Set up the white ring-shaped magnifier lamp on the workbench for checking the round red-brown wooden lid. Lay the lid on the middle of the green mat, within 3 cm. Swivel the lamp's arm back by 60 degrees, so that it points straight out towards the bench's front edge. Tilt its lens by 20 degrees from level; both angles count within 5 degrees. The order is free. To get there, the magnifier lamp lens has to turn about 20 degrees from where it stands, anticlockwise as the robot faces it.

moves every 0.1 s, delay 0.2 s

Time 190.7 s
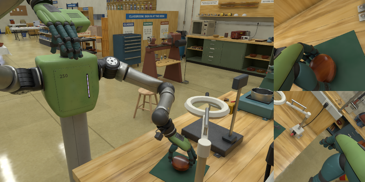C522 R447526400500600500583501443096t515488623i521606624m504606625r487607622l472604602e362528389 L548654426500600500405500532072t515494625i521407626m503407625r488413622l473414610e542604519

L500502500500500500500
hold
L500502501
Lt503471497i499520500m501510500l500498499
Lt501490500i500507501m500503500l500499500
Lt500501500i500499500m500499500r500499500l500499500
Lt500501500i500499500m500499500r500498500l500498499
Lt500501500i500498500m500498500r500497500l500498499
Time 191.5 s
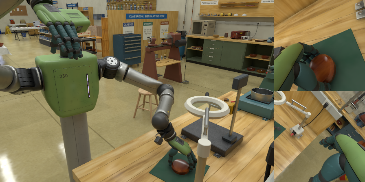C522 R447526401500600500582501443096t515488623i521606624m504606625r487607622l472604602e362528389 L548655426500600500405500533073t515495625i521407626m504407625r488413622l473414610e542605519

Lt500501500i500498500m500498500r500497500l500497499
Lt500507500i500495500m500495500r500493500l499492497
L500500500t500513499i500491499m500490500r500487500l499488495
Li500493499m500493500r500488500
Li500498500l498488495
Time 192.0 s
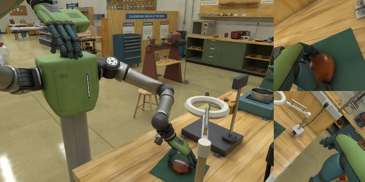C522 R447526400500600500582501443096t515488623i521606624m504606625r487607622l472604602e362528389 L548656426500600500405500533081t514499625i521403625m503403625r488408622l474412610e542605519

Lt501501500m501500500
Li500501500r500499500
L500498501l500497498
L500486503
L501472506t500498501i500499500m500502500r500503500l500502501
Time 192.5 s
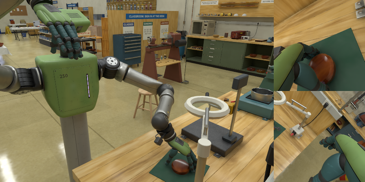C522 R447526400500600500583501443096t515488623i521606624m504606625r487607622l472604602e362528389 L548656426500600500405500532096t515510624i521397625m504396625r488396622l472399604e542605519

L501464514t500492501i500496499m500508500r500508500l500505503e508482512
L502461523t500488501m500512500r500512500l500509504
L502460531498500501500t500489500m500512500r500512500l500511503
L502461536495501502500m500512500r500512500l500510502
L502462538494501503500t500496499m500512500r500512500l500511501
